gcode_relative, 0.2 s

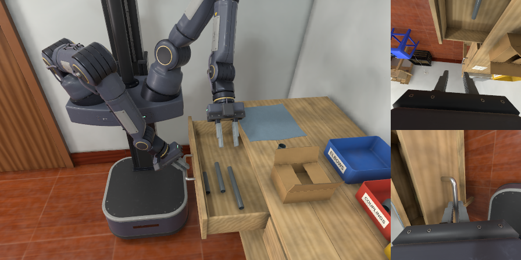R 295 221 678, -1 64 -77, 0 -77 -64, 12. L 441 350 927, 74 1 -67, -1 100 0, 35. Camera 991 191 1427, -78 8 -62, 10 99 0

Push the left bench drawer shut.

T1 G91 G1 X-0.7 Y34.0 Z-0.1 A0.0 B0.0 C0.0 S0.2
T2 G91 G1 X8.6 Y7.0 Z24.2
